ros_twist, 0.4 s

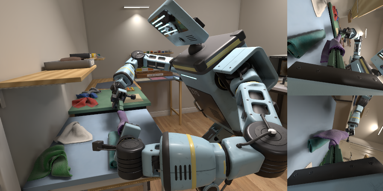R 541 3 887, 1 95 -32, -40 30 87, 3. L 544 246 884, 0 -99 -15, -41 -14 90, 3. Base. Camera 571 801 1162, -18 -95 -25, -98 20 -5

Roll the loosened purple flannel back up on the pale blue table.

right_twist: {linear: {x: 0.040, y: 0.053, z: -0.050}, angular: {x: -0.19, y: 0.40, z: -0.14}}
right_gripper: {position: 0.000}
left_twist: {linear: {x: 0.040, y: 0.050, z: -0.050}, angular: {x: 0.04, y: 0.43, z: 0.06}}
left_gripper: {position: 0.000}
cmd_vel: {linear: {x: 0.000, y: 0.000}, angular: {z: 0.000}}
